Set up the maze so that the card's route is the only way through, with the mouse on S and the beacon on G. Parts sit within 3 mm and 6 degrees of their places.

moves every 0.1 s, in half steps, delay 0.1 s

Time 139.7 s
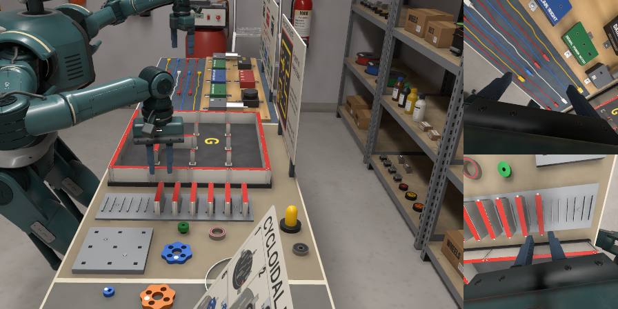C527 R464626480501600500400501491029e401577436 L457601679501600500559499420110e390571700

R500520466500514500500
R499522481
R500516494
R499510498
hold
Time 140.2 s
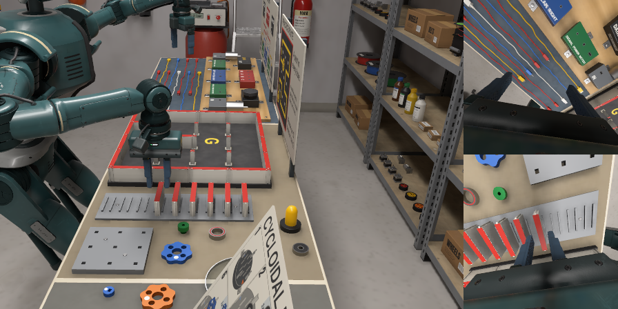C527 R463631475501600500400501497029e398577435 L457601679501600500559500420110e390571700

hold
hold
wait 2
R501510502
R500522500
R500530500
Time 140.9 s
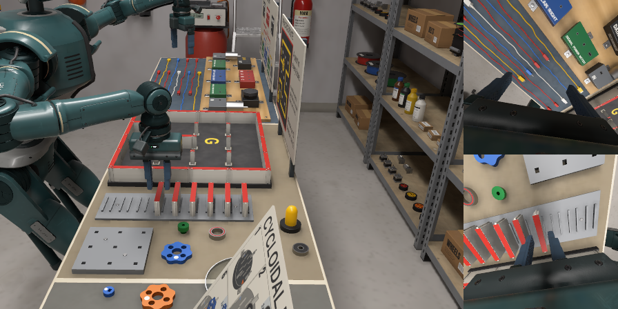C527 R464633475501600500400501497029e398578436 L457601679501600500559500420110e390571700

R500530500
R500526500
R500520500
R500510500
hold
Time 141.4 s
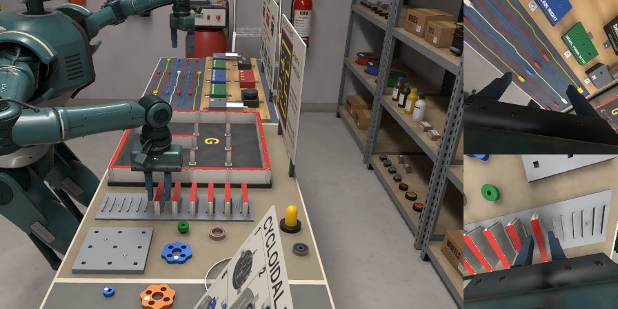C527 R464639475501600500400501497029e399579436 L457601679501600500559500420110e390571700

hold
R500500500498500501471
hold
R500500500500500500500
hold
hold
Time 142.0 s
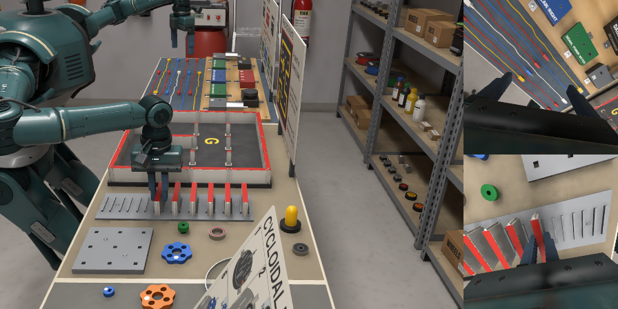C527 R464639475500600500400500497012e399579436 L457601679500600500559500420110e390571700

hold
R500492500
R500480500
R500460500
R500436500
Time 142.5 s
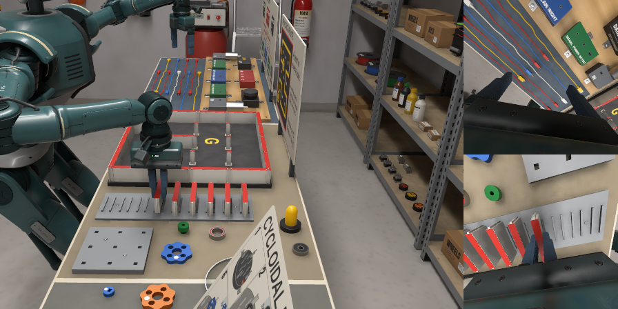C527 R463635475500600500400500497011e399578436 L457601679500600500559500420110e390571700

R504430511
R511442530498500501500e533486509
R521462556494498500500
R533482582494500500500
R538496597494500500500
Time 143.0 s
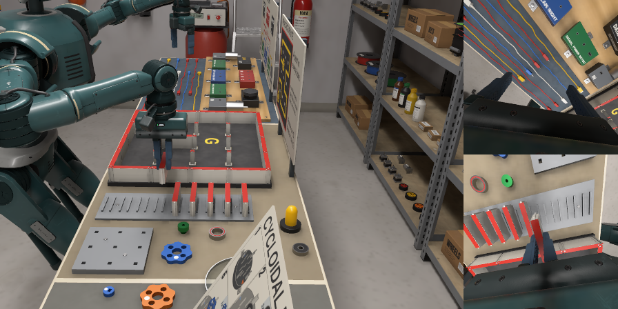C527 R468622486501600497400500497011e410576440 L457601679501600500559500420110e390571700

R540500601494500500500
R537502595494500500500
R534504586496500500500
R526508569497498499500e555494550
R518512549e534496534
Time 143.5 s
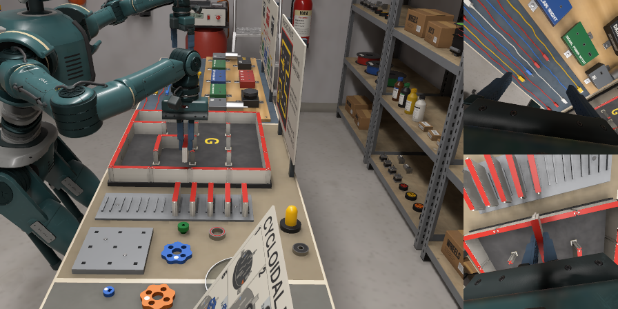C527 R477622511500600491400500496011e432576455 L457601679500600500559500420110e390571700

R510512528
R503510509
R501508502
hold
hold
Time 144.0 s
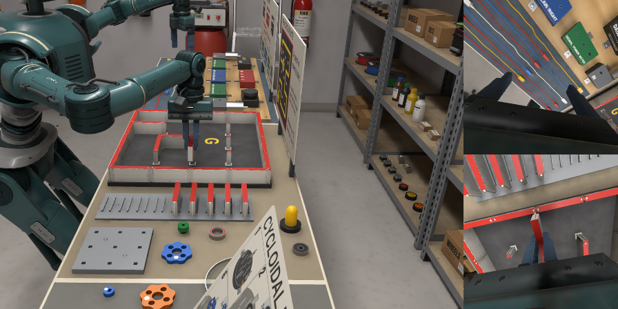C527 R479625514501600492400500496011e434577458 L457601679501600500559499420110e390571700

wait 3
R500502500
R499506498
R499510498
R499512498
R500510500
